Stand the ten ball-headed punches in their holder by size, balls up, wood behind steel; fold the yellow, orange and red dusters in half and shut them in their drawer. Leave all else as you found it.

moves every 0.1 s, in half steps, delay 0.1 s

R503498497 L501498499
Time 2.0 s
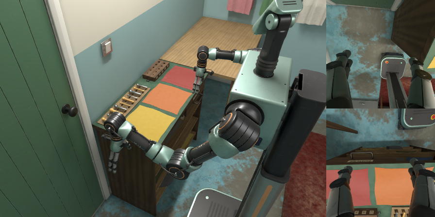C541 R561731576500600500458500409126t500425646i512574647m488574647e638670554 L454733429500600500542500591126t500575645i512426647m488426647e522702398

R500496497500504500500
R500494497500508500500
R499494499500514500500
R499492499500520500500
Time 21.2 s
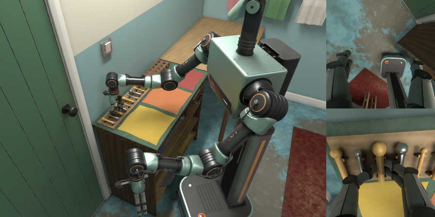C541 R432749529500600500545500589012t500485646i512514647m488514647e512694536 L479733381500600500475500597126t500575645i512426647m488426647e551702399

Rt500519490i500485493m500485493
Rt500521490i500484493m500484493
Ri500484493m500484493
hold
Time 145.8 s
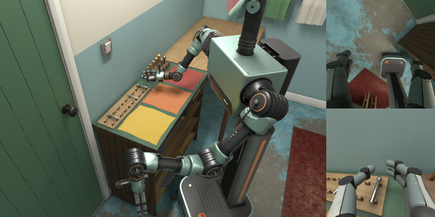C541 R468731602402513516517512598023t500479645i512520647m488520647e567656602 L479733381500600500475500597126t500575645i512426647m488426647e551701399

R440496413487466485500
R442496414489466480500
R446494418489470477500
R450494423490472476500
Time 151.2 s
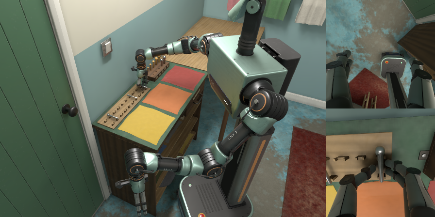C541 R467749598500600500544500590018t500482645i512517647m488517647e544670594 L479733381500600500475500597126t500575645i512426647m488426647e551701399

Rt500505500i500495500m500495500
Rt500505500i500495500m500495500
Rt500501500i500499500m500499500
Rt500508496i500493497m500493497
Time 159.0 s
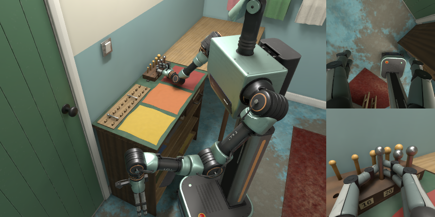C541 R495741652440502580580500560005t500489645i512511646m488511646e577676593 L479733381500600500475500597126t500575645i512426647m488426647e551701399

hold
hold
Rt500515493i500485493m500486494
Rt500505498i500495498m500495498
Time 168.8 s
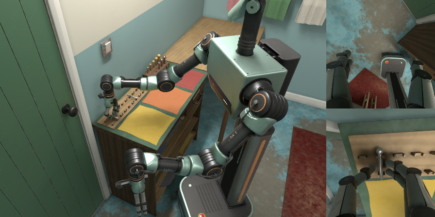C541 R427747519500600500544500590022t500480645i512519646m488519646e507690528 L479733381500600500475500597126t500575645i512426647m488426647e551702399

R503506500
hold
hold
Rt500504500i500496500m500496500
Rt500505500
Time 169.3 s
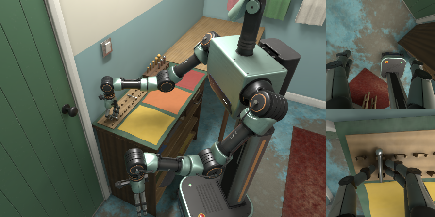C541 R427749519500600500544500590022t500480645i512519646m488519646e507690528 L479733381500600500475500597126t500575645i512426647m488426647e551702399

Rt500505500i500495500m500495500
Rt500505500i500495500m500495500
Rt500505500i500495500m500495500
Rt500505500i500495500m500495500
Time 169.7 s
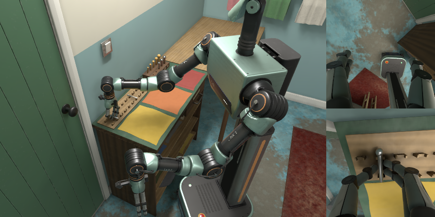C541 R427749519500600500544500590013t500485645i512514646m488514646e507690528 L479733381500600500475500597126t500575645i512426647m488426647e551702399

Rt500501500i500495500m500495500
Rt500504498i500497499m500497499
Rt500511494i500492496m500492496
Rt500518491i500487494m500487494
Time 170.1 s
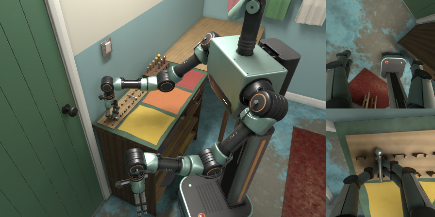C541 R428749519500600500545500590006t500487646i512511647m488511647e507690528 L479733381500600500475500597126t500575645i512426647m488426647e551702399

Rt500518491i500486494m500487494
Ri500486494m500486494
Ri500486493
hold
hold
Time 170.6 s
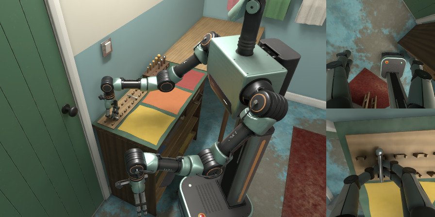C541 R427749519500600500544500590003t500490644i512510646m488510646e507690528 L479733381500600500475500597126t500575645i512426647m488426647e551702399

R503490500
R503484500
R503474500
R504468501
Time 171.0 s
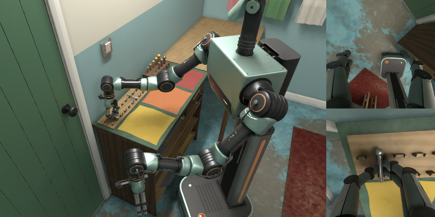C541 R427748519500600500544500590003t500489644i512510646m488510646e507690528 L479733381500600500475500597126t500575645i512426647m488426647e551702399

R504464507497498509500
R504466516493494516500
R509472525487490524500
R512474534485488530500
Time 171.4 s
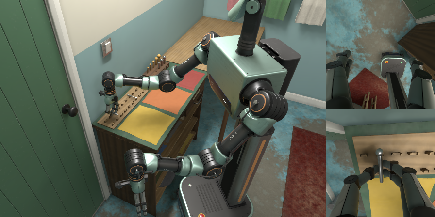C541 R428742520495600498543504590003t500489644i512510646m488510646e510693532 L479733381500600500475500597126t500575645i512426647m488426647e551702399

R514478537483488531500
R513478535483488534500
R513478535485486535500
R514480537486486534500
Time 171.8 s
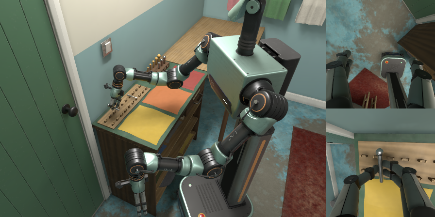C541 R429737526477596487534520592003t500489644i512510646m488510646e522698548 L479733381500600500475500597126t500575645i512426647m488426647e551702399

R514480540486488534500
R517484542485488535500
R517486545487488535500
R519488547487490535500
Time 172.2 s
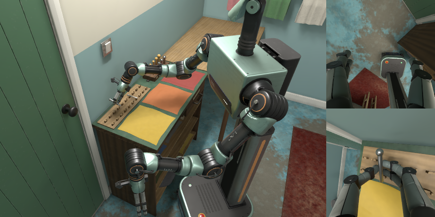C541 R431733533455586476519536592003t500489644i512510646m488510646e536695569 L479733381500600500475500597126t500575645i512426647m488426647e551702399

R517490548489490537500
R520492551490492535500
R523492554492496537500
R524492555495500537500
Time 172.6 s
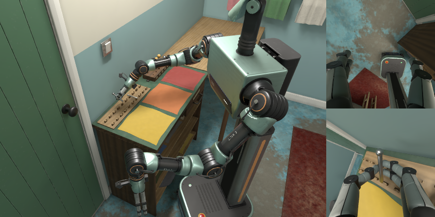C541 R435731545436568465500546589003t500490644i512510646m488510646e548682588 L479733381500600500475500597126t500575645i512426647m488426647e551701399

R526494562497504537500t500516493m500485493
R526492562499506535500
R523492545500506528500
R517494534502508518500
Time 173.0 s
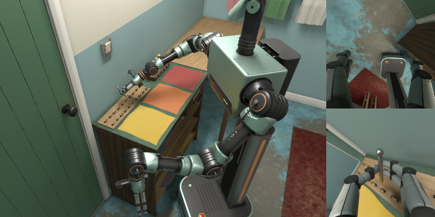C541 R439730557420549465490546588003t500489645i512510646m488510646e554665598 L479733381500600500475500597126t500575645i512426647m488426647e551701399

R513496530503510514500
R513496527503510511500
R514496525503508511500
R517494534503510514500
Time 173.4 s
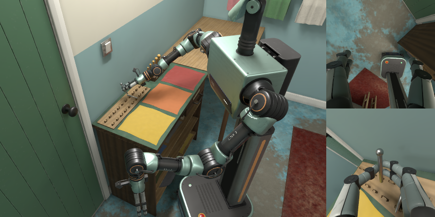C541 R442730564414541470490544589003t500489645i512510646m488510646e555661601 L479733381500600500475500597126t500575645i512426647m488426647e551701399

R526494554509516520500
R536494572511524523500
R540496579511530523500
R541496580513532521500
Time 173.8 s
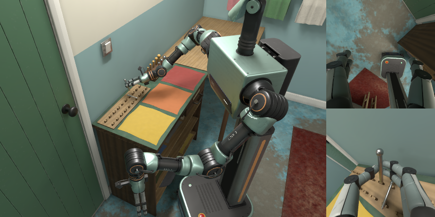C541 R446729574407531482494538592003t500489645i512510646m488510646e556656602 L479733381500600500475500597126t500575645i512426647m488426647e551701399

R543496579516532518500
R544494578517534514500
R546496576516534510500
R547496575516536510500
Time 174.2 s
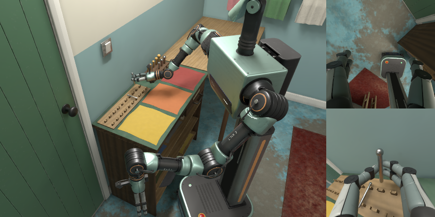C541 R455729592402519506512528595003t500489645i512510646m488510646e560655603 L479733381500600500475500597126t500575645i512426647m488426647e551701399

R549498576516536507500
R550500575514536506500
R553502575516536504500
R553502575514538503500
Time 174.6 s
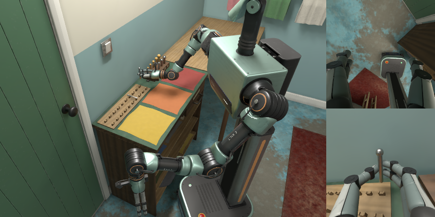C541 R465729608406513532534519592003t500489645i512510646m488510646e564656602 L479733381500600500475500597126t500575645i512426647m488426647e551701399

R553504572514538500500
R553506572514538500500
R556508572514536500500
R556508572514536497500
